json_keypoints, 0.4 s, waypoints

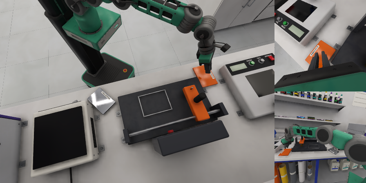R 852 51 76, 50 3 -87, 7 -100 0, 14. Camera 703 -459 696, -20 30 -93, 86 50 -2
{"arm": {"points": [792.1, 47.4, 179.7, 850.5, 68.1, 75.6, 852.8, 34.5, 75.6]}}

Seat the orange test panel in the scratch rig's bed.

{"arm": {"points": [793.8, 50.7, 155.4, 853.2, 65.0, 51.6, 854.6, 45.1, 51.6]}}
